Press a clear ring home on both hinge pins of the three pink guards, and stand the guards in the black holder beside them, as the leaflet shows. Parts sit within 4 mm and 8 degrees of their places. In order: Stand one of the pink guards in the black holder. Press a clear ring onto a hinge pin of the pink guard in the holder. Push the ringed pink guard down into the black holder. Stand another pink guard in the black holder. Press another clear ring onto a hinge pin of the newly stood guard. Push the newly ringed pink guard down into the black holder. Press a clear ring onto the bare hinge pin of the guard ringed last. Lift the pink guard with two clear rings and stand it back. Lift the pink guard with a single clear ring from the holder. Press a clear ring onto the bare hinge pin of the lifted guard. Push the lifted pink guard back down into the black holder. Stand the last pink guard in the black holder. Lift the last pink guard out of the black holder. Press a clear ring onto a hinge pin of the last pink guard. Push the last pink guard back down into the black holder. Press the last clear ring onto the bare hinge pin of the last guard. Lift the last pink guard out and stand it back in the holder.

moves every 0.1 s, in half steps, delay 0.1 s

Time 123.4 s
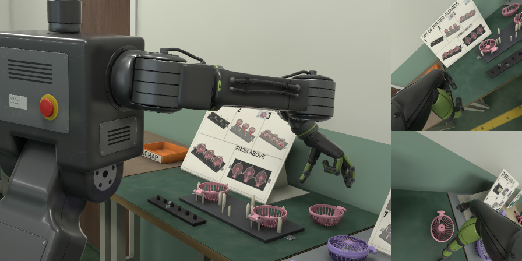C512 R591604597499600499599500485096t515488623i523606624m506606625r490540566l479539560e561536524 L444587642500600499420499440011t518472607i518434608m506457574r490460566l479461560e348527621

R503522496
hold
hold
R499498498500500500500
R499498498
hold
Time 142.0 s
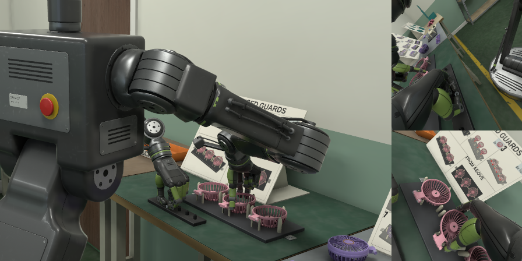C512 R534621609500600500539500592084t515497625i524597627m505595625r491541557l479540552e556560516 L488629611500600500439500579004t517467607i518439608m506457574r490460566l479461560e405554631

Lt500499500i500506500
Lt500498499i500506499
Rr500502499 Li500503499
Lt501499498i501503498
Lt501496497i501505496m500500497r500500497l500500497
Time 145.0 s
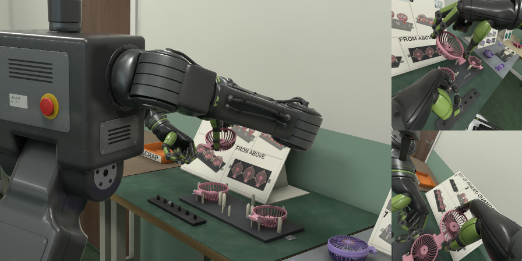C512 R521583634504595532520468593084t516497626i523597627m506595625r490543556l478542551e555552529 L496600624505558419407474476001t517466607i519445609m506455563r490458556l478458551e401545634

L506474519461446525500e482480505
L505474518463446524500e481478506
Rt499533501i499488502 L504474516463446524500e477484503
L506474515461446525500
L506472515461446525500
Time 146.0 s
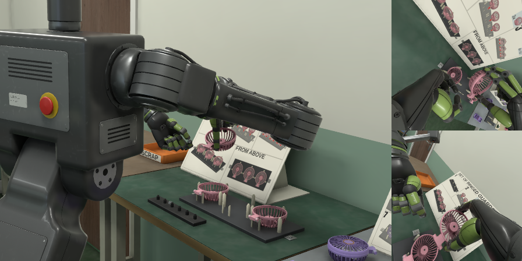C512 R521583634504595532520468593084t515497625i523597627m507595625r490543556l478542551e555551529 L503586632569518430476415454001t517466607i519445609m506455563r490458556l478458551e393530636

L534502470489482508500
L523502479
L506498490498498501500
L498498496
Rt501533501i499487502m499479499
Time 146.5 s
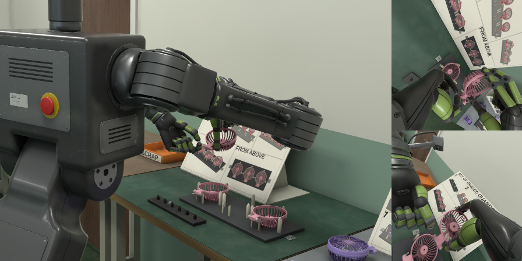C512 R521583634504595532520468593084t515497625i523597627m507595625r490543556l478542551e555551529 L509587628576517437485410458001t517466607i519445608m506455563r490458556l478458551e399525636

hold
hold
hold
L501496497
hold
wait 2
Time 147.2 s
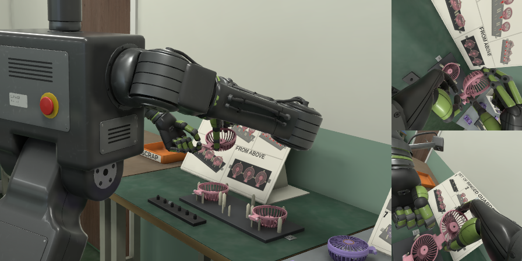C512 R521583634504595532520468593084t515497625i523597627m505595626r490543556l478542551e555551529 L509587628576516437485410459001t517466607i519445609m506455563r490458556l478458551e400525636

L503500496502504495500
L504504495502508492500
L504506495502508492500
L504504498502506492500
L504502495502504495500
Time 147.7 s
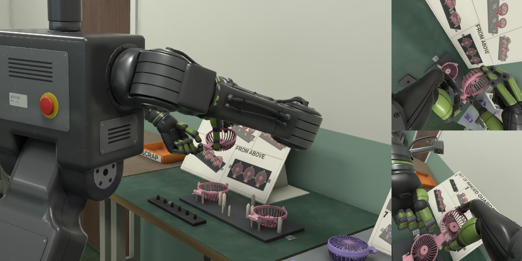C512 R521583634504595532520468593084t515497625i523597627m505595626r490543556l478542551e555551529 L510588627573513433478412458001t517466607i519445609m506455563r490458556l478458551e399529636

L505500493501502497500
L505498493
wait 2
L499498498
hold
L501498497501502497500
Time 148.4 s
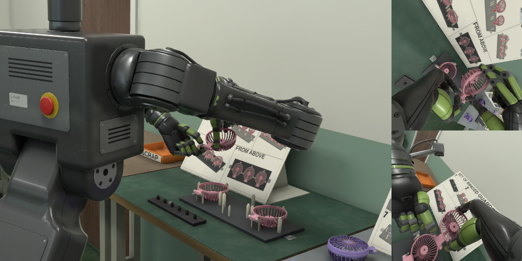C512 R521583634504595532520468593084t515497625i523597627m505595626r490543556l478542551e555551529 L511588626573512432476412458001t517466607i519445609m506455563r490458556l478458551e400532636

hold
L503498496
Rt500532501i500488502 L503496494
L505498493
L505498493
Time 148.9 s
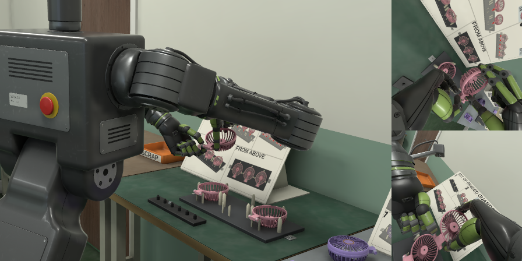C512 R521583634504595532520468593084t515497625i523597627m505595626r490543556l478542551e555551529 L512588626572512432475413458001t517466607i519445609m506455563r490458556l478458551e400533636

hold
hold
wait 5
Lt501497499i501504498
Lt501500500i500501500
L496498497t500502500i500498500
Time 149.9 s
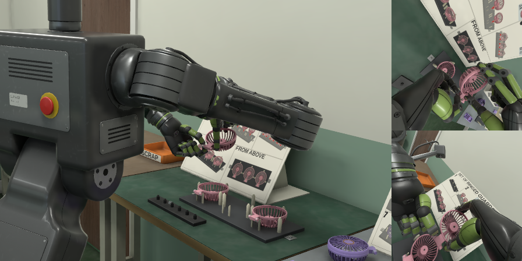C512 R521583634504595532520468593084t515497625i523597627m505595626r490543556l478542551e555551529 L513588625572512432475413458001t517466607i519445609m506455563r490458556l478458551e401533636

Lt500505500i500495500
Lt500507500i499490499m500501503r500501502l500501501
Lt500503500m500501506r500503503l501503503
Li499495500r500502506l500501504
Li500499500m500500506l500501503
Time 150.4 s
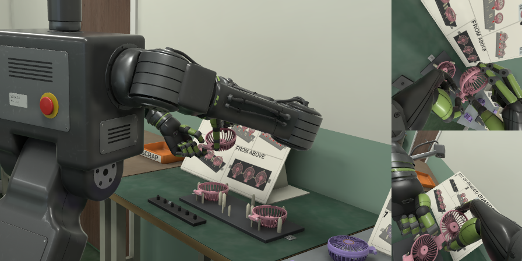C512 R521583634504595532520468593084t515497625i523597627m505595626r490543556l478542551e555551529 L512588625572512432475413458011t517472607i518437608m506456565r490459558l478459552e400533636

Lt501499500m500500506r500500503l500499504
Lr500500502l501501504
Lr500500502l501501504
Lm500500501r500500502
Lr500500502
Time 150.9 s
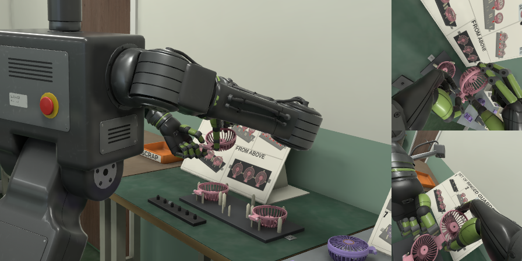C512 R521583634504595532520468593084t515497625i523597627m505595626r490543556l478542551e555551529 L513588625572512432475413458010t518471607i518436608m506456573r490460564l479461559e401533636

L499498498499500498500r500500502
hold
L498500496498498496500
L499500494498498496500
L497502495498498496500
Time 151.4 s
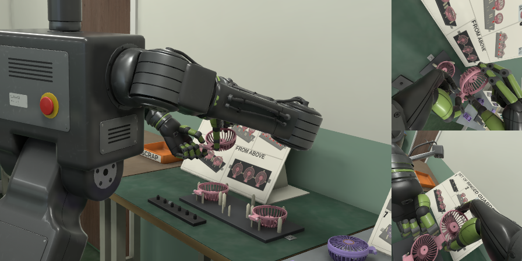C512 R521583634504595532520468593084t515497625i523597627m505595626r490543556l478542551e555551529 L513589625573509432473413459010t518470607i518436608m506456574r490460566l479461559e400534636

hold
hold
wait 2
Lt499495500i500505500
hold
Lt500496500i501505500
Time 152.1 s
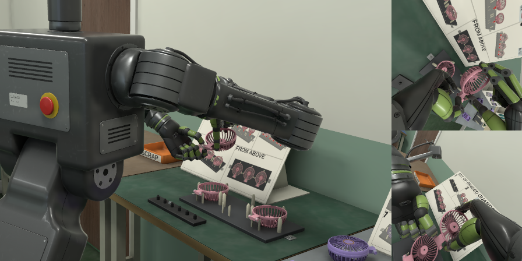C512 R521583634504595532520468593084t515497625i523597627m505595626r490543556l478542551e555551529 L512589625573508433473413460006t517468607i518438608m506456574r490460566l479461559e399535636

Li501505500
Lt500499500i500505500
Lt500502500i500505500
Lt500503500i500505500
Lt500500499i500501499
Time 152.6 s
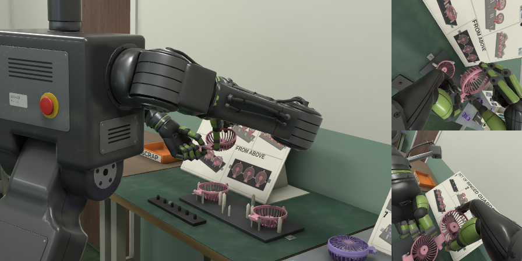C512 R521583634504595532520468593083t515497625i523597627m505595626r490543556l478542551e555551529 L512589625573508433473413460001t517466607i519444608m506456574r490460566l479461559e399535636

Lt501496498i501502498m500500499r500499499l500500499
Li501502498m500500497r500500497l500500497
Lt501496498i501503498
Lt500495498i500505498m500500497r500500497
Li500506497m500500497r500500497l501499498
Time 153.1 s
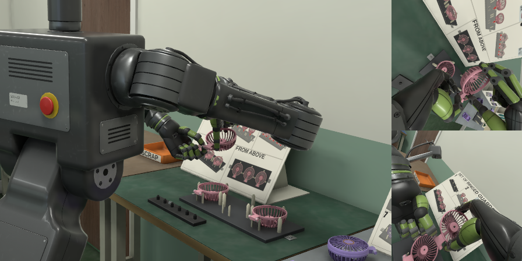C512 R521583634504595532520468593083t515497626i523597627m505595626r490543556l478542551e555551529 L512589625573508433473413460000t518466606i519446608m507456571r490460563l479461557e399535636

Lt500494498i501506497m500500497l501499498
Lm500500497r500500497l501499498
L502498495499498498500t501492496i502508495m500500497l500499498
L506498490495494496500m500500497r500499497l500500498
L509498488494492494500t501491496i501509495m500500497l500500498
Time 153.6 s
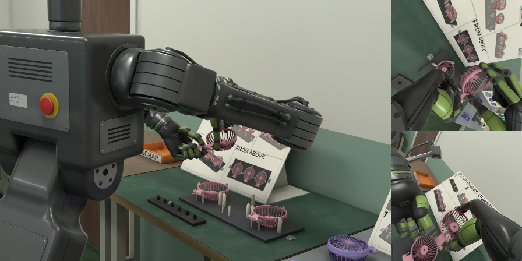C512 R521583634504595532520468593083t513497625i524596627m505595626r490543556l478542551e555551529 L513589624574507433472413460000t518465607i520446608m507456566r490460559l479460554e399535636

Rt504531502i498488502m501478498 L510498485494492494500l500499498
L512498484496492493500m500499498r500499498
Rt509531502 L514498483500494491500
L514498483508496489500
Rt514534502i497491501m500481498 L512498484513498486500r499498499
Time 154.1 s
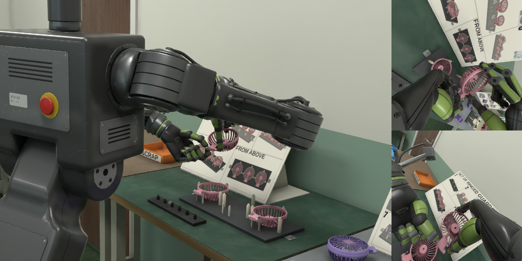C512 R522583633504595531519469593084t507495624i523595628m506594627r490543556l478542551e555551529 L515589623579501438470413461000t518466607i519446608m507455563r490459557l478459552e399538635

L512496484514500488500
Rt518535503 L512496484510502493500
L511496483498502501500
Rt519534502 L509496484483502511500
Rt521534502m499481498 L509496484473502521500
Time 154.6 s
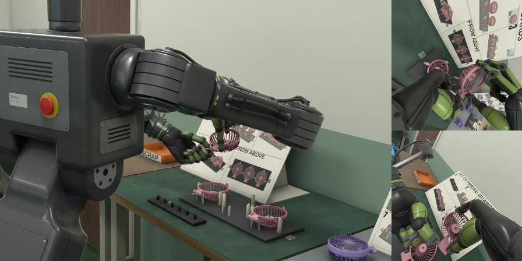C512 R522583633505595531519469593083t506495624i522593628m506593627r490543556l478542551e555551528 L517589622580499440466417456000t518466606i519446608m507455563r490457556l478459551e399541635

L509496484469502523500
Rt522535502i497494501
L509496486505502497500e508514498
R486494503504502503500 L509496486515502490500e501518497
R486494503t522535502i498492501 Le504508498
